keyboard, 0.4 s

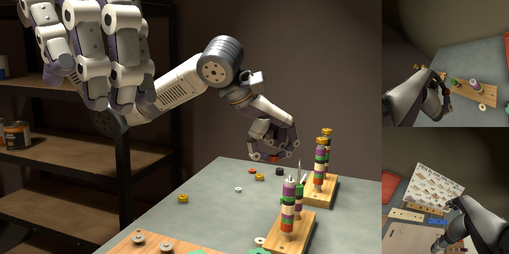R -74 32 258, 0 100 0, 69 0 -72, 96, tips 15 -12 123, 21 106 124, 4 106 125, -13 107 122, -28 104 102. L 156 243 660, 0 100 0, -95 0 -32, 8, tips 18 -30 106, 18 -63 108, 6 -45 62, -10 -43 56, -22 -42 51. Camera 387, 0 25 97, 100 0 0

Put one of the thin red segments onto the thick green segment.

L> d44 r3 w5 e7 x8
